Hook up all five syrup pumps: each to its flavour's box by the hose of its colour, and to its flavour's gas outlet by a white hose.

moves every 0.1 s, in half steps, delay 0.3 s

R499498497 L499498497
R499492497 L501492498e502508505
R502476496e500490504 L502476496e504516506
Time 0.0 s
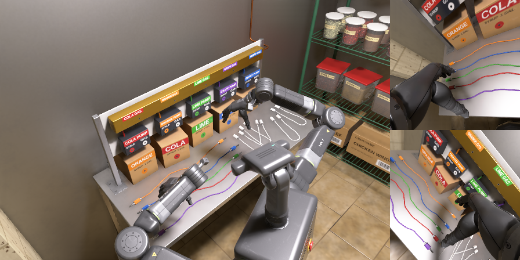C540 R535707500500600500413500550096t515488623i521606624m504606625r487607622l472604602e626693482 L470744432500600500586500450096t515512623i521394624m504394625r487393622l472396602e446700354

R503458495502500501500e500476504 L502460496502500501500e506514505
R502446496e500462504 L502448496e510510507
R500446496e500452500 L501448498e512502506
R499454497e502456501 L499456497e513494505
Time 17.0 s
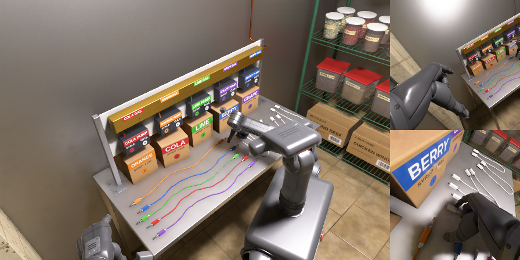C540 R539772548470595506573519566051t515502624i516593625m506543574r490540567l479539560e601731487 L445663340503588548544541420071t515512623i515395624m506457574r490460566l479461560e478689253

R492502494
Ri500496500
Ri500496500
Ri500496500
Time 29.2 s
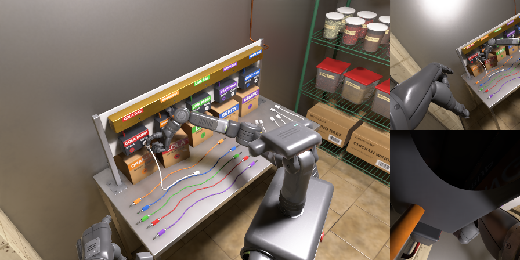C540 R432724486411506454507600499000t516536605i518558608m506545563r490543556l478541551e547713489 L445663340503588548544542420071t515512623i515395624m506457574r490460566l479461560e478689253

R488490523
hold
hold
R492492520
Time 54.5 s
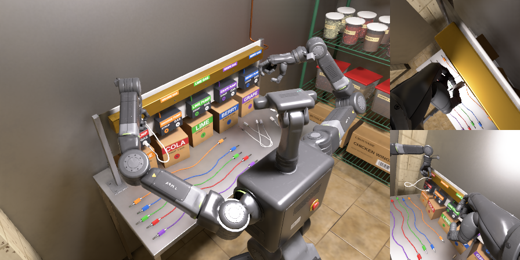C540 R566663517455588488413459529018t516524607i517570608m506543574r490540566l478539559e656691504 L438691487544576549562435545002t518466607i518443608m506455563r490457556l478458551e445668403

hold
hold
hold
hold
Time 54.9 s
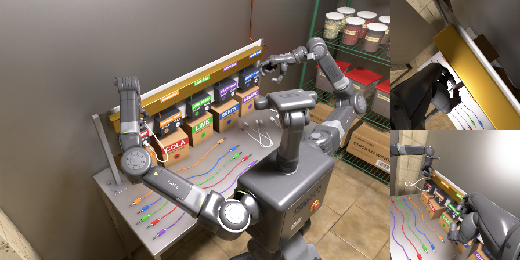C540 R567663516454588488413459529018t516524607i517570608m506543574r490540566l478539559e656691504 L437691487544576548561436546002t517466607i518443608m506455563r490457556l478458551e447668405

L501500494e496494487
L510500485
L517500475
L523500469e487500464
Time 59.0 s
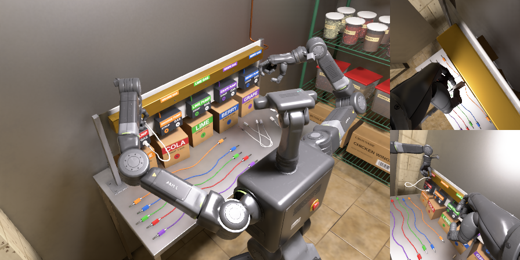C540 R567663517454588488413459529018t516524607i517570608m506543574r490540566l478539559e656691504 L438690487542575551561435545003t519467607i518443608m506455563r490457556l478458551e445666401

L492500507
hold
hold
hold
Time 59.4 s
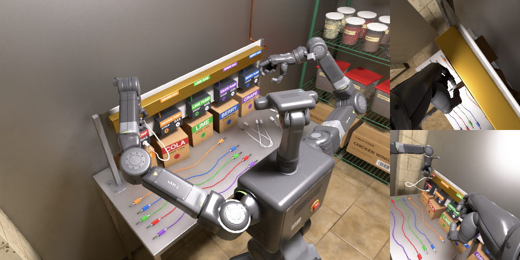C540 R567663516454588488413459529018t516524607i517570608m506543574r490540566l478539559e656691504 L437690488542575551561435546003t518467607i518443608m506455563r490457556l478458551e446666403

L500500500
L504500493
L507500490504498505500
L508498488511498510500e486498466
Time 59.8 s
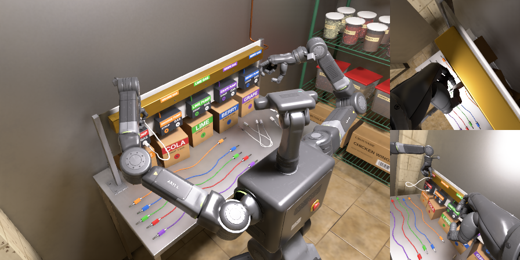C540 R567663516454588488413459529018t516524607i517570608m506543574r490540566l478539559e656691504 L437690488542575551561435546003t518467607i518443608m506455563r490457556l478458551e446666403

L505494489513496509500
L502494492512496508500
L496496500
L493500505502500501500
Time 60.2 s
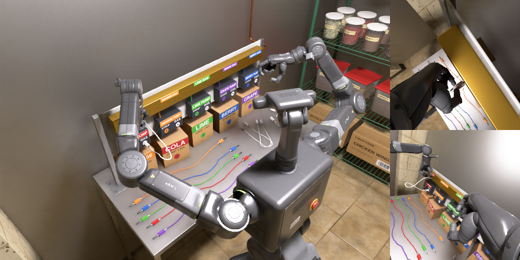C540 R566663517455588488413460529018t516524607i517570608m506543574r490540566l478539559e656691504 L437690487538574555563436543003t519467607i518443608m506455563r490457556l478458551e444666399

L489500508
L489498508t503483490i503514492
hold
hold
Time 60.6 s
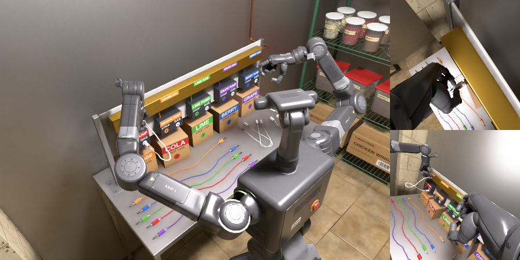C540 R567663517454588488413459529018t516524607i517570608m506543574r490540566l478539559e656691504 L437690487535573558564436542003t519467607i518443608m506455563r490457556l478458551e443666397

hold
hold
L499502497
L508502488
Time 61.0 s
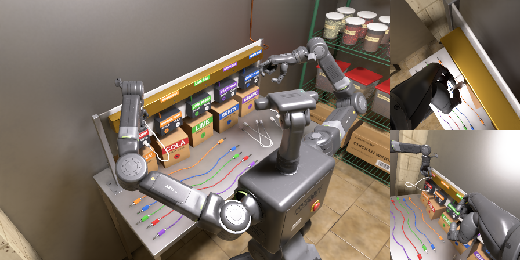C540 R567662516454588488414459529018t516524607i517570608m506543574r490540566l478539559e656691504 L437689487535573558564436542003t518467607i518443608m506455563r490457556l478458551e444666397

L516502477
L522498471
L524496467
L524496467
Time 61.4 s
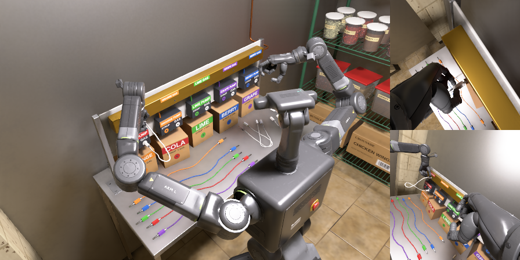C540 R566663517455588488413459529018t516524607i517570608m506543574r490540566l478539559e656691504 L438690486535573558564436542003t519467607i518443608m506455563r490457556l478458551e443667396

L522498471
L516498477
L507500486
hold
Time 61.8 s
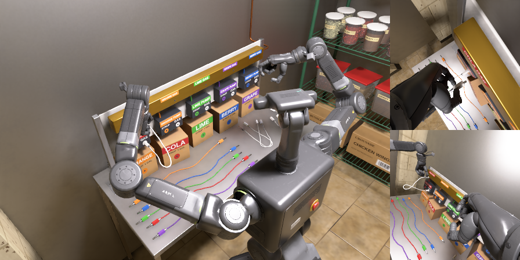C540 R567663517454588488413459529018t516524607i517570608m506543574r490540566l478539559e656691504 L443690480535573559564436542003t519467607i518443608m506455563r490457556l478458551e441667391

hold
L501498498
hold
L496498503
L487498511498502499500
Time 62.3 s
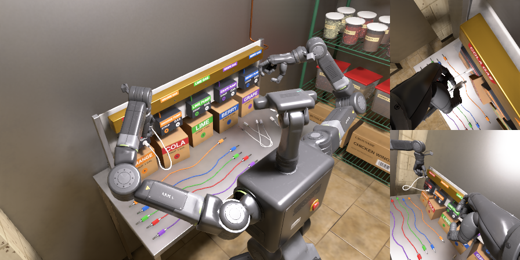C540 R566663517455588488413459529018t516524607i517570608m506543574r490540566l478539559e656691504 L445690478535573558564436542003t519467607i518443608m506455563r490457556l478458551e440668388

L482500518495504497500e510490525
L478500520494504495500
L480498521494504495500
L481500519494504495500
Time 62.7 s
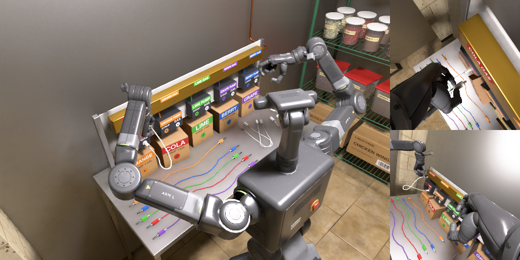C540 R566663517455588488413459529018t516524607i517570608m506543574r490540566l478539559e656691504 L444690479535573558564436542003t519467607i518443608m506455563r490457556l478458551e441667389

L484500514
L486500509
L490498506
L493498505
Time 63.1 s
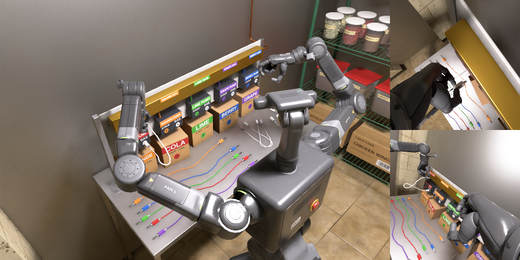C540 R566663517455588488413459529018t516524607i517570608m506543574r490540566l478539559e656691504 L440690484540575553563435543003t519467607i518443608m506455563r490457556l478458551e443666396

L493498505
L493498505
L494498504
L495498502
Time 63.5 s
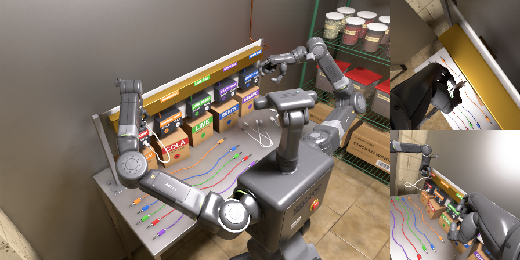C540 R566663517455588488413459529018t516524607i517570608m506543574r490540566l478539559e656691504 L438690486541575552563435543003t519467607i518443608m506455563r490457556l478458551e444666399

L495498502
hold
hold
hold
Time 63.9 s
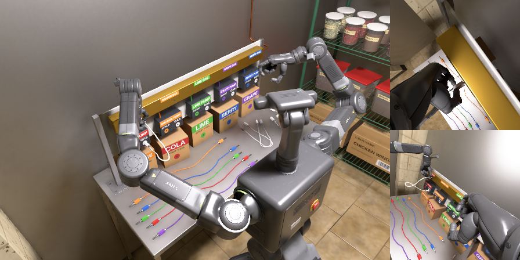C540 R567663517454588488413459529018t516524607i517570608m506543574r490540566l478539559e656691504 L437690487541575552563435543003t519467607i518443608m506455563r490457556l478458551e445666400

L494500504502498501500t504476483i505520486
L492498507t504472479i506524482
L491498509503496504500t504471478i506525481
L492498512t505471478
L491498513504498502500i507526480
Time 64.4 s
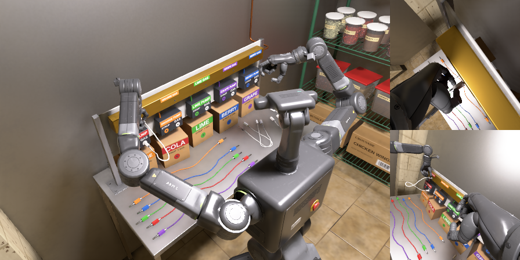C540 R567663516454588488413459529018t516524607i517570608m506543574r490540566l478539559e656691504 L437690488540575553563435543002t519467607i518443608m506455563r490457556l478458551e445666401

L491498513
L491498513
hold
Lt504473479i507527478
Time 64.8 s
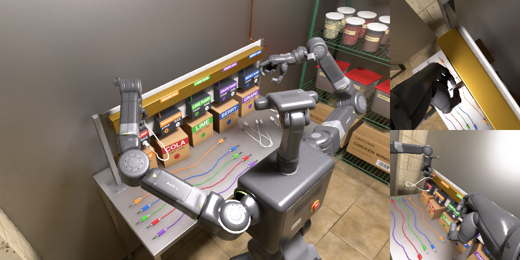C540 R567662516454588488413459529018t516524607i517570608m506543574r490540566l478539559e656691504 L436690488538575554563436544002t518466607i518443609m506455563r490457556l478458551e445666401

L494500512502500501500
hold
L494498512
L494498512
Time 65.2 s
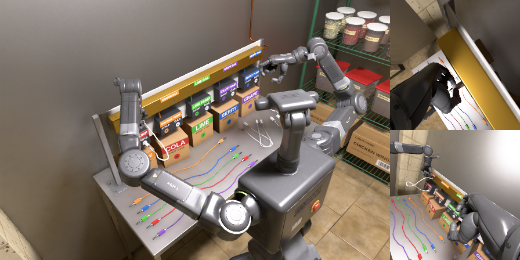C540 R567662516454588488414459529018t516524607i517570608m506543574r490540566l478539559e656691504 L436690488538575555563436544002t518466607i518442609m506455563r490457556l478458551e445666401

L494498515
L494498517
L493496519
L492496520
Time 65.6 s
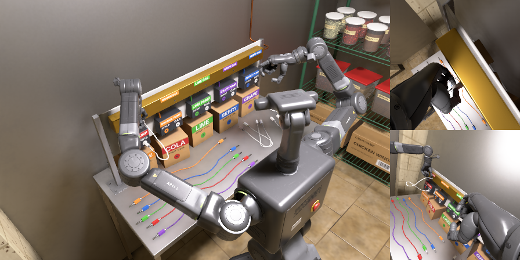C540 R567662516454588488413459529018t516524607i517570608m506543574r490540566l478539559e656691504 L436690489538575555563436544002t517466607i518442609m506455563r490457556l478458551e445666402

hold
L492496520
hold
hold
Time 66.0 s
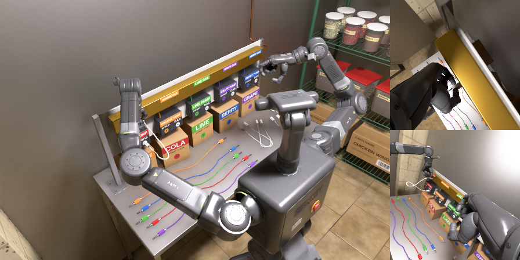C540 R567662515454588488414459529018t516524607i517570608m506543574r490540566l478539559e656691504 L435690489538575555563436544001t517465607i518442609m506455563r490457556l478458551e446666403

hold
L497496510
L502496501
L504496497
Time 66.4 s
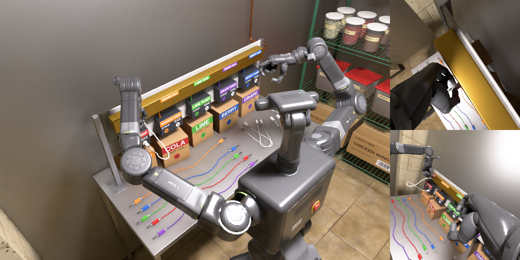C540 R567662516454588488413459529018t516524607i517570608m506543574r490540566l478539559e655691504 L435690490538575555563436544001t515465607i518442609m506455563r490457556l478458551e446666404

L507496495
L507496495
hold
hold
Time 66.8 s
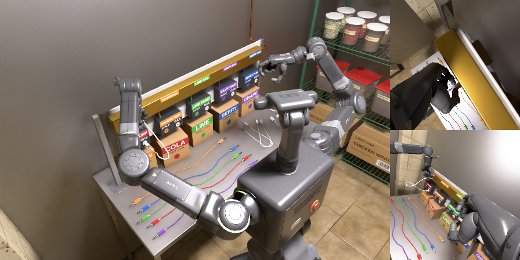C540 R566663517455588488413459529018t516524607i517570608m506543574r490540566l478539559e656691504 L435690490537574555563436544001t516465607i518442609m506455563r490457556l478458551e445666402

R502498496500508500500t500497500i500503500 L504496497500500500500t503478486i505522485
R504502497499516502500t499491501i499508500 L501498498t501492496i502509496
R504506500497526501500t498487508i498513508 Lt500501500i500499500
R504512505496532500500t499486513i499516516 L501496498t500501500
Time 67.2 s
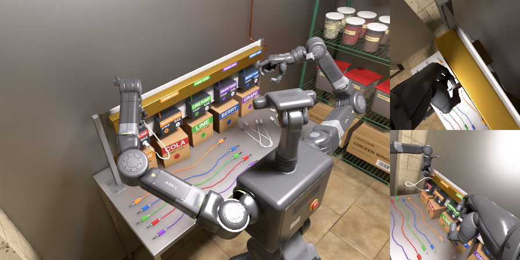C540 R566663517455588488414460530018t516524607i517570608m506543574r490540566l478539559e656691504 L435690490538574555563436544002t517465607i518442609m506455563r490457556l478458551e445666401

R503520513496536500500t500486515i500511515 L501494494t500502500i499498500
R503524515497538501500t501492510 L499490488t500503500i499498500
R505528516497540501500t501496504i500502502 L500484478t500505499i499494499m500500502r500501501l500501501
R505530516496540500500t501498501 L502480470t500509500i499490499m500501506r500502504
